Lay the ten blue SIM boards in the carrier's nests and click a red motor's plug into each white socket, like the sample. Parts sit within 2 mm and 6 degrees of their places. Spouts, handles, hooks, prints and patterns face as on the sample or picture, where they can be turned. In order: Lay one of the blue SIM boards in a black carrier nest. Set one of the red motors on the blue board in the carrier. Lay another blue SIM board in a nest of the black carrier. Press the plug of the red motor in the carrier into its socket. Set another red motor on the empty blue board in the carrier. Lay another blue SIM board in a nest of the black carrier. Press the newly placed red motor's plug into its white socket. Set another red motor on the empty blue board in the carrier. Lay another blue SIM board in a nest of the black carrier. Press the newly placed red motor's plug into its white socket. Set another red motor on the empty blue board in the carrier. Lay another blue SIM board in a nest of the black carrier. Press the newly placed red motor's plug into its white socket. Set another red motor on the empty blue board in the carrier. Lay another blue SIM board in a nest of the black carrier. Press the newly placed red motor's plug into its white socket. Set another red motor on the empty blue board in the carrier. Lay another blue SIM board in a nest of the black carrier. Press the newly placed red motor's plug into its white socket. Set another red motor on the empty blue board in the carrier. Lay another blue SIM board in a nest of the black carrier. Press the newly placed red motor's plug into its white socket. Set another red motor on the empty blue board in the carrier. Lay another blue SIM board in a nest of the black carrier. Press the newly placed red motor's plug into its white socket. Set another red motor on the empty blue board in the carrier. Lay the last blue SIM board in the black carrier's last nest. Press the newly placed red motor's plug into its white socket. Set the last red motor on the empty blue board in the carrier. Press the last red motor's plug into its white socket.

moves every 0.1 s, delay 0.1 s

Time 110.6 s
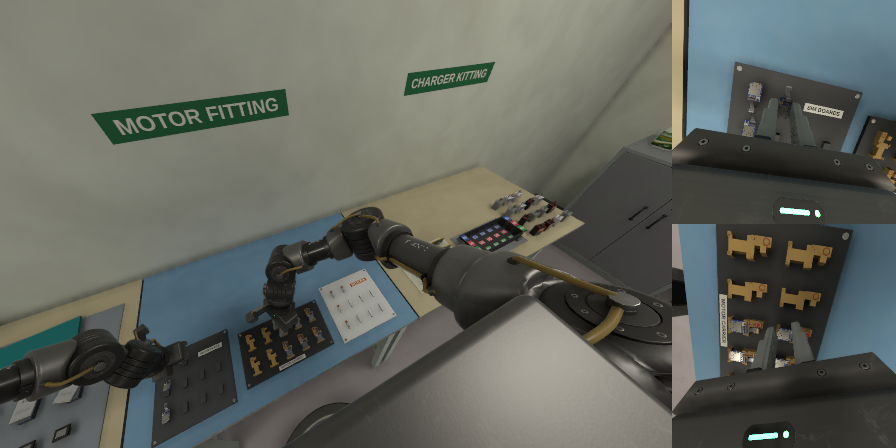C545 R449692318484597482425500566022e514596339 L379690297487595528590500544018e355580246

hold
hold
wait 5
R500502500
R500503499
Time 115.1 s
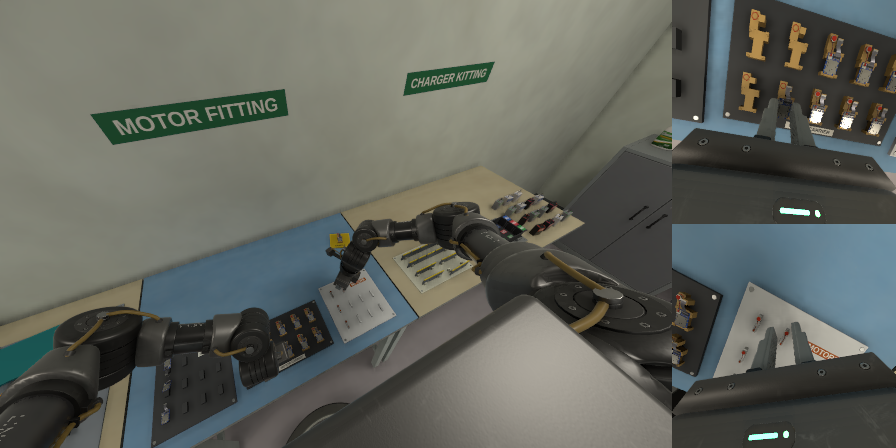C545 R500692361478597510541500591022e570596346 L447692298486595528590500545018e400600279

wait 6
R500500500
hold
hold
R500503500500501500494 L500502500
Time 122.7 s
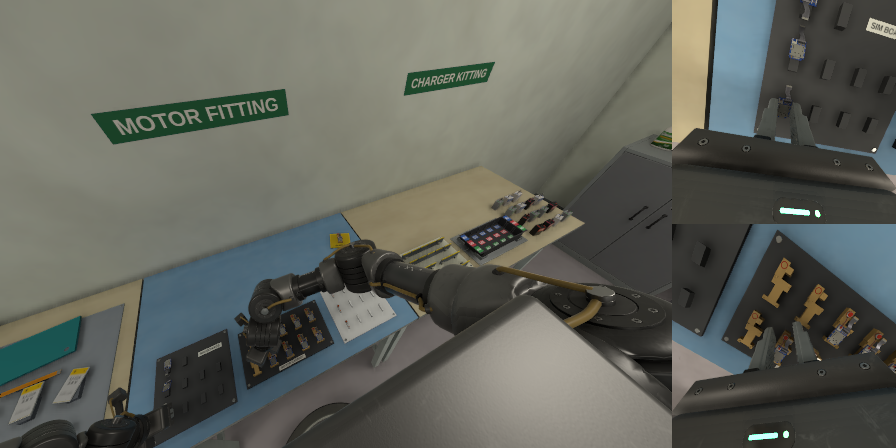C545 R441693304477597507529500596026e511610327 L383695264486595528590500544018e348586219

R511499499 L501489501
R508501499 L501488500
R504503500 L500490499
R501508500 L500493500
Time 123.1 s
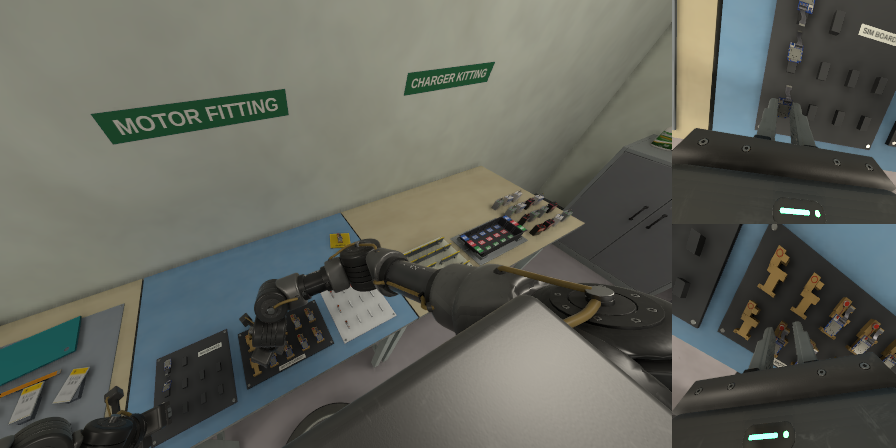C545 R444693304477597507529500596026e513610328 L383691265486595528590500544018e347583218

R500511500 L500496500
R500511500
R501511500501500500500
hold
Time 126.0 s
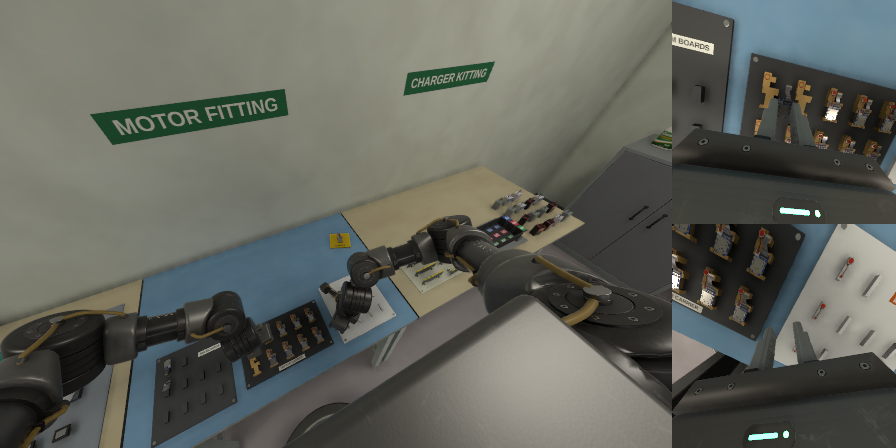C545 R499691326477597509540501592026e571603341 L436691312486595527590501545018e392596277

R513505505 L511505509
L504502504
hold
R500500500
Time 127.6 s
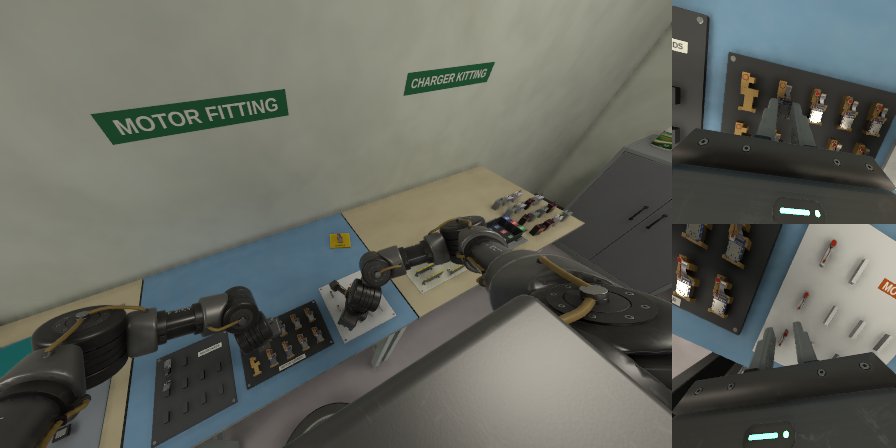C545 R503692328478597510541500591026e575603340 L439692314486595528590500544018e396597279

hold
hold
R500503499500500500490 L500503500
R500506499500501499500 L500505500
R500507499 L500507499500499500500
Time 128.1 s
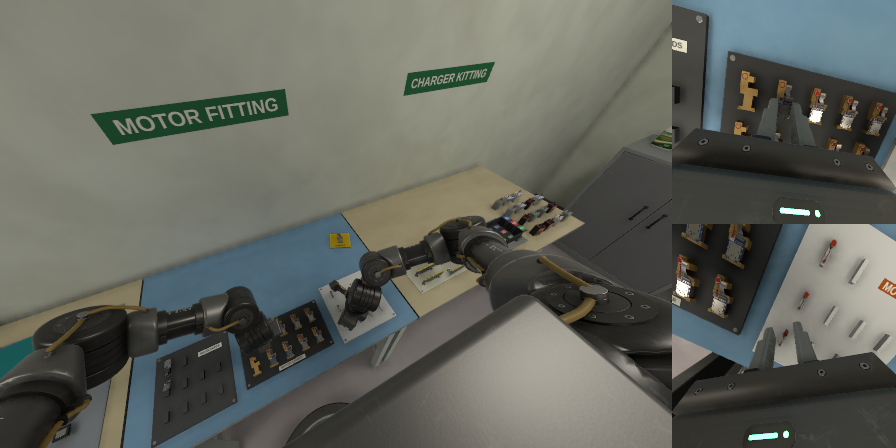C545 R503693328478597510541500591019e575603340 L440693314486595528590500544018e396598278

R500506500 L500506500
R500504500 L500505500
R500503500 L500503500
hold
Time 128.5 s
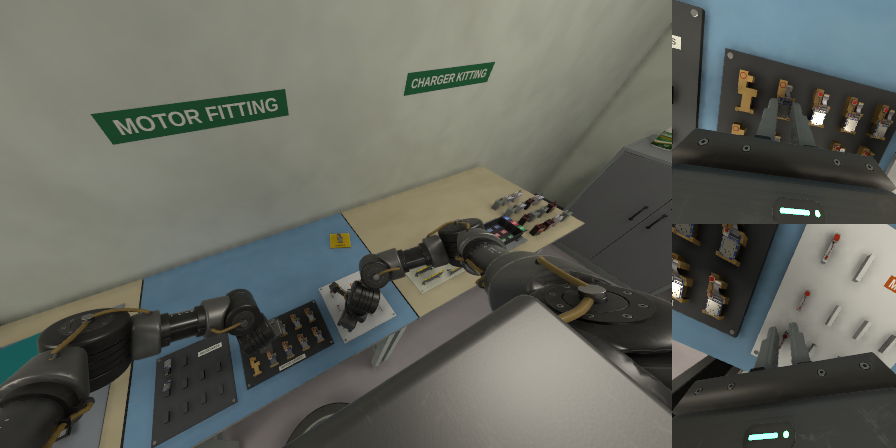C545 R503695328479597510542500591016e575604340 L440695314486595528589500545018e397599278

hold
hold
R500500500500500500491 L500501500500500500510
hold
hold
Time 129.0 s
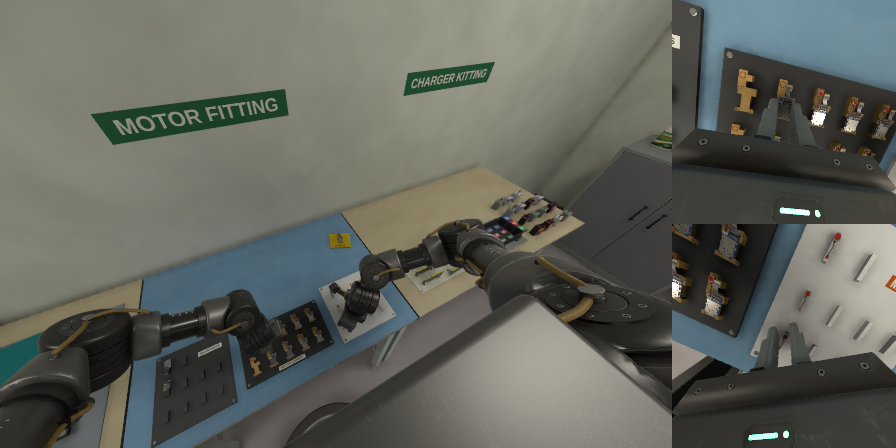C545 R503695328479597510542500591016e575604340 L440695314486595528589500545024e397599278

hold
R500500500500500501497 L500499500
R500499499 L500495500
R500497499500500500500 L499490500
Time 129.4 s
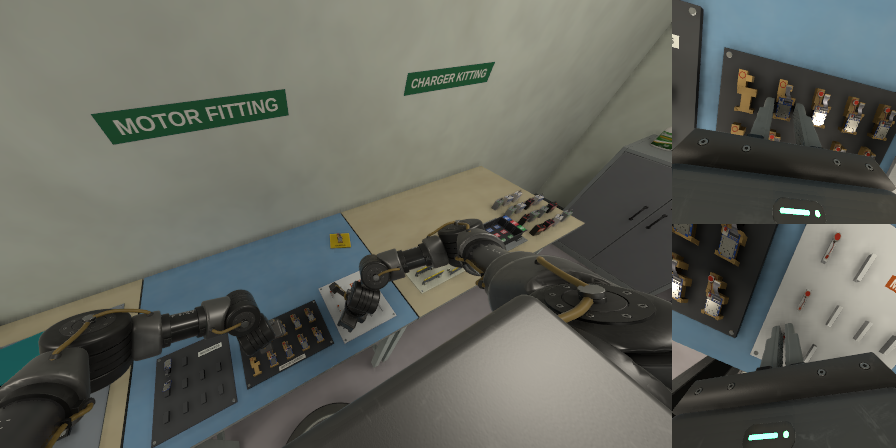C545 R503695328478597510542500591005e575604339 L440695314486595528589500545028e397599278

R499494500500500500507 L496487498500495498500
R499490500 L491487497499489496500
R495489500 L482489495499479493500
R490490499500499500500 L476492494498471490500
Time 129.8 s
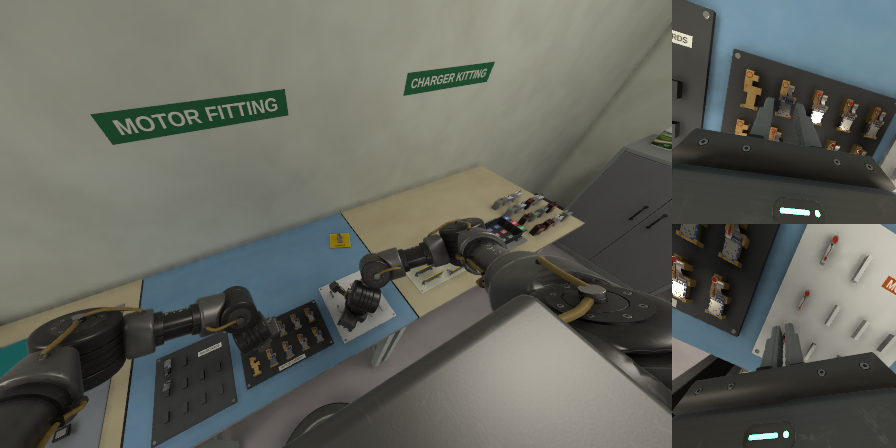C545 R503692328478597510542500591006e575603340 L437690314486596526584498554028e392597277

R481492498 L469496491497463488500
R473493497500498499500 L465498490497458487500e471500478
R466495496 L463499489496455488500
R462497496500498499500e459502505 L463500489496455489500
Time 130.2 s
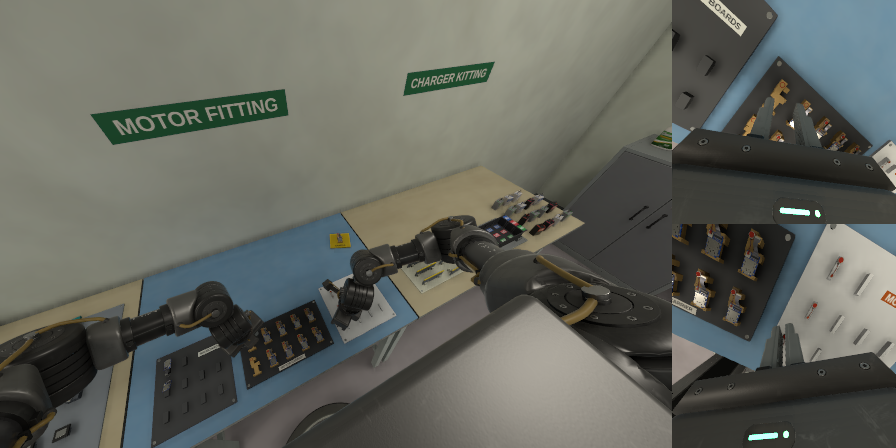C545 R495689327478597510540500592006e564604342 L425689310491598517546489588028e381597268

R460499496500498500500e458503502 L463500490495454491500
R460500496500498500500e459503500 L463500490494455493500
R460500496500498500500e460503497 L463500490493454494500e484497485
R460500496500498500500e460502496 L464500489492454494500e485492489
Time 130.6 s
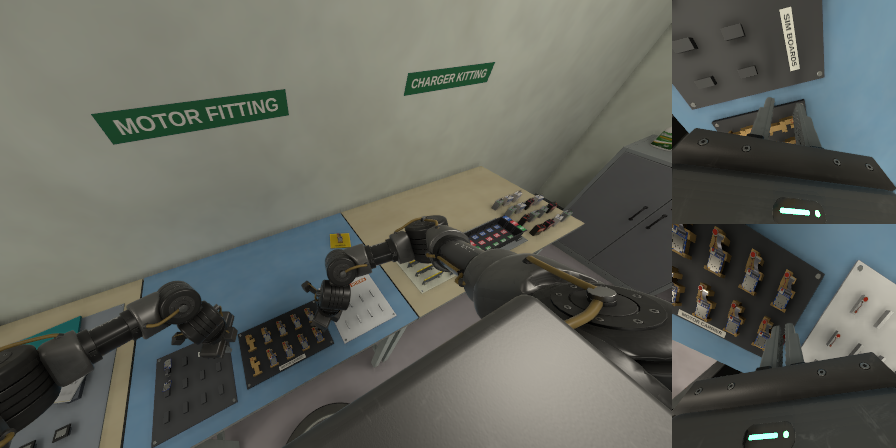C545 R479689325478597509538500593006e548605342 L410688306497600505483494598028e373598260

R460500495500498500500e461501495 L464500490492454496500e487489493
R460500495501497500500 L463500490492454497500e488488495
R460499496 L464500490491454499500e490486499
R461499496500498500500 L464499490490454500500e493489500
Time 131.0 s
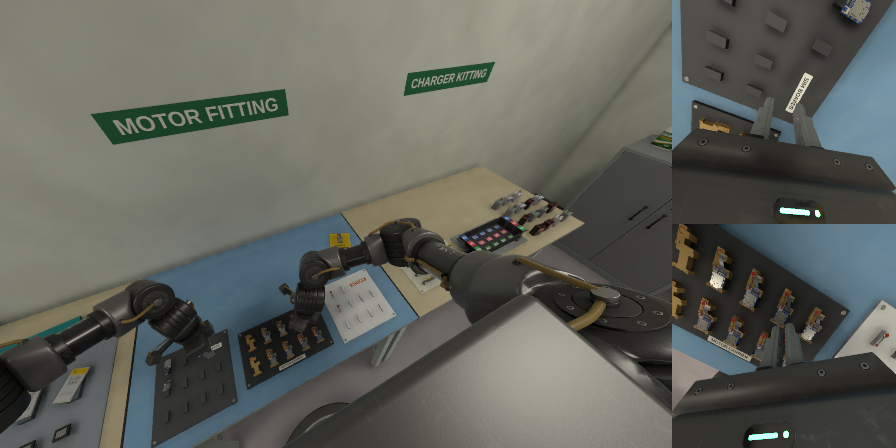C545 R463689323478597508534500594006e532605340 L396689302503600494428506569028e368593258

R461500496500498500500 L464499489489454501500e496492502
R460500496500498501500 L463500489489454503500e499493503
R459501496500498501500 L464502489488455504500e503492509
R461503496500498500500 L465504490488456505500e507492515
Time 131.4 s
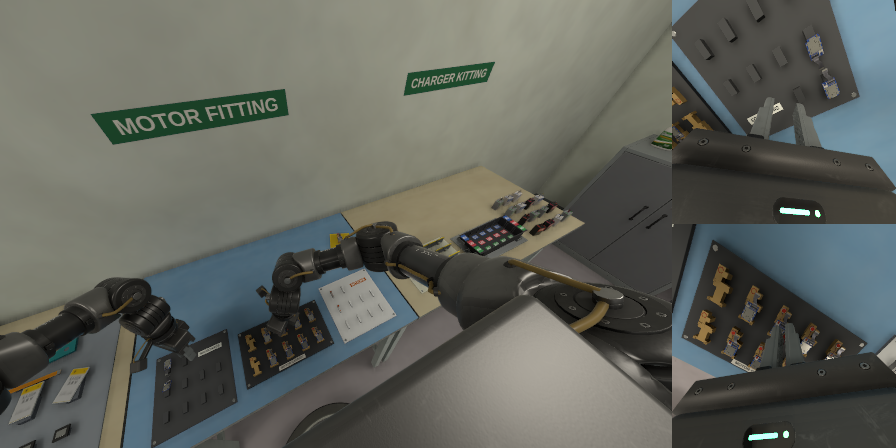C545 R447689322478597508532500595006e517604335 L381689298509598482401511511028e368590259

R467506497500498500500 L470506492489462505500e511494518
R473507497 L475507494491470505500e515500518
R482507499 L483506496493480504500
R490504499500499500500 L491504497496488503500
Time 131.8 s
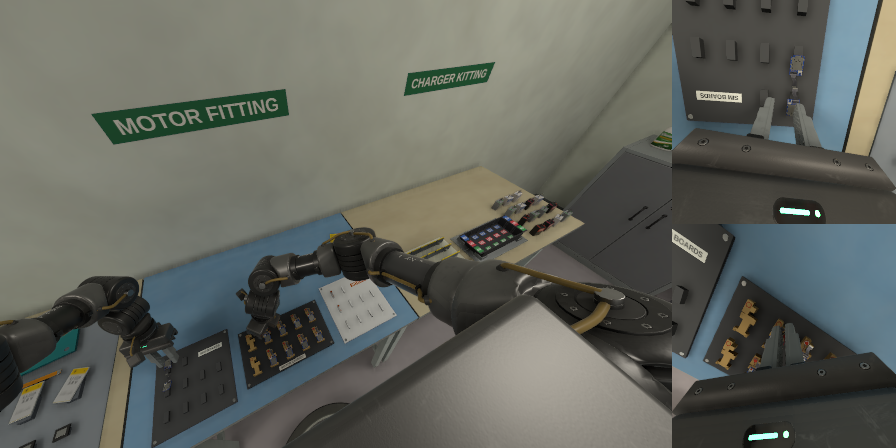C545 R434692321478597507530500595006e506604328 L370691295514596474408503462028e373589266

R497502499 L497502498
hold
hold
R500500500
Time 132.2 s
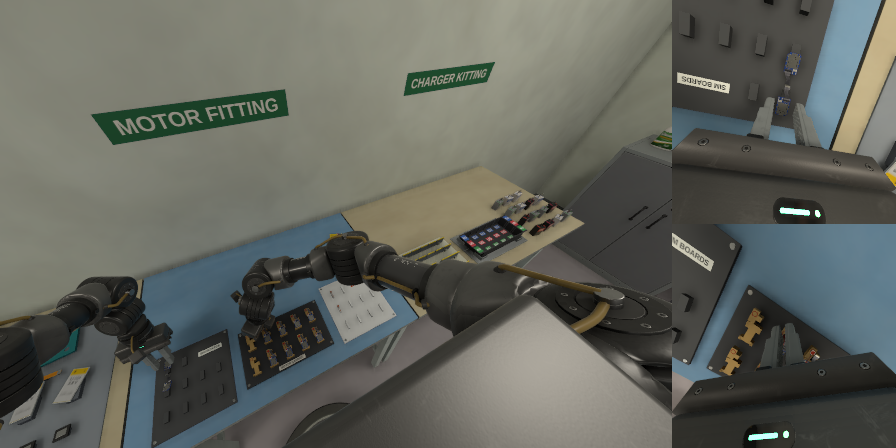C545 R433693320478597507529500596006e505604328 L368692294514595473410500456028e374590267

hold
hold
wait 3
R500500500500507501500 L500503500
R500500501500513501500 L501507501
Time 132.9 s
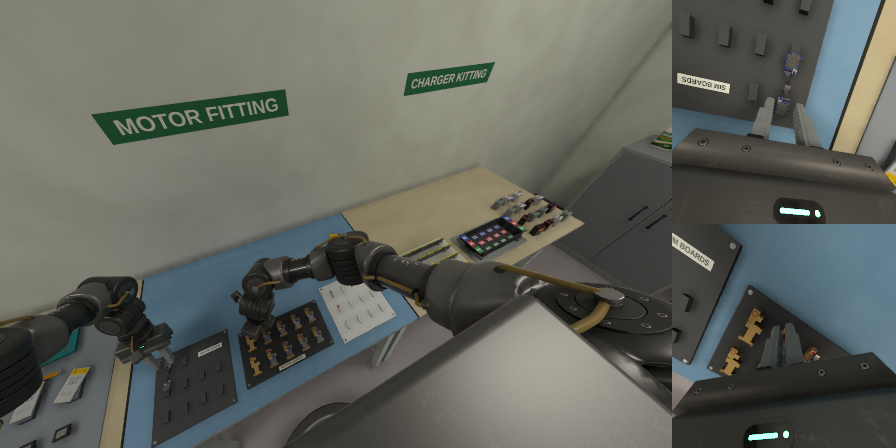C545 R433693320478597507532500595006e505604328 L368692294514595473410500456028e374590267

R500501501500514500500 L501509500
R500501501500510500500 L500507500
R500502500 L500505500
R500502500501502500500
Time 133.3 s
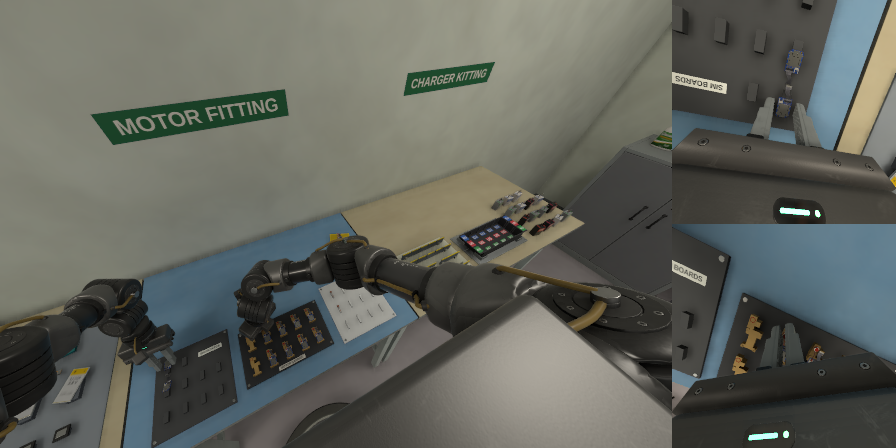C545 R433693321479597510545500589006e505606326 L368695294514595473410500456028e377593268

R500502500 L500501500
hold
R500501500
hold
hold
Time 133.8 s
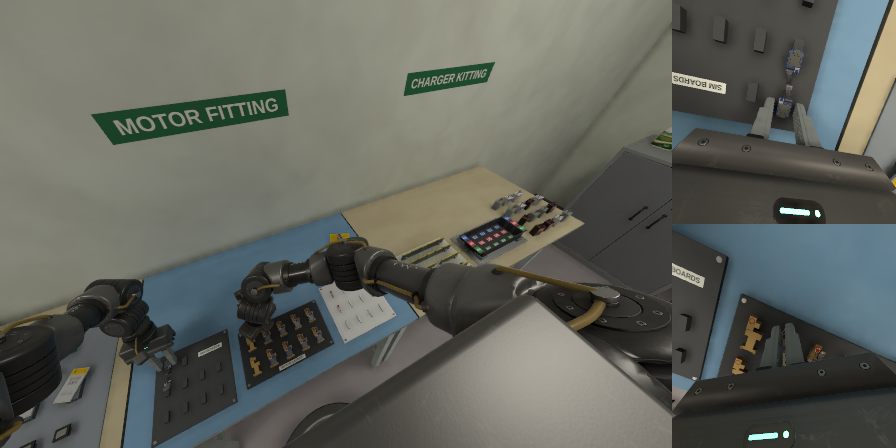C545 R432694321479597511546500589006e505606325 L368696294514595473410500456028e378593268

hold
R501500500500500500520 L500500500500500500488
hold
hold
hold
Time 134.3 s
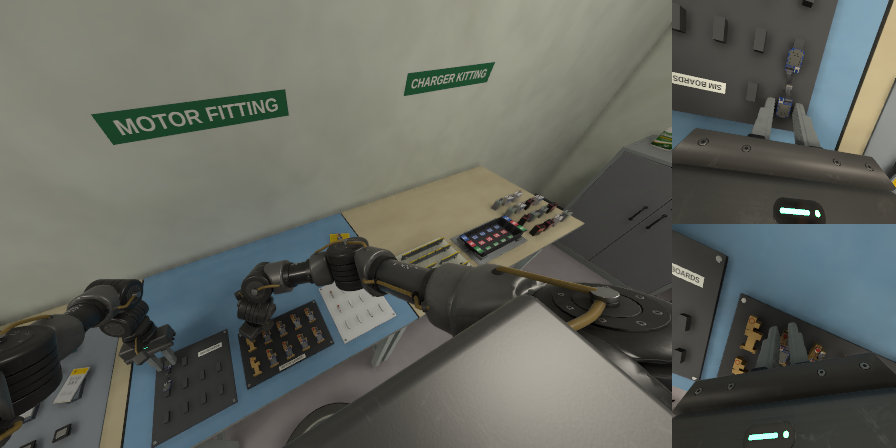C545 R433694321479597511546500589026e505606326 L368696294514595473410500456018e378593268

hold
hold
R503498500 L501498499
R506497499 L501497499
R510498499 L500493500
